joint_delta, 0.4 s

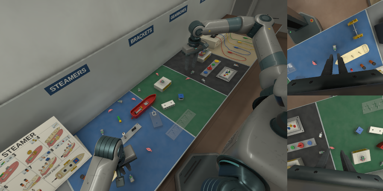R joints 112 58 -101 110 -76 93 -106, 545 -341 140, -1 1 -100, 39 92 0, 44. L joints 107 78 -94 136 -78 96 -138, 392 382 101, 0 0 -100, 29 96 0, 17. Torso joints 569. Base. Camera 173 387 786, 51 -40 -76, -70 -70 -11

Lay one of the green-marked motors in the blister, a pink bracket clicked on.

R438522461495430429546500 L456508475513442458499500 B500500500
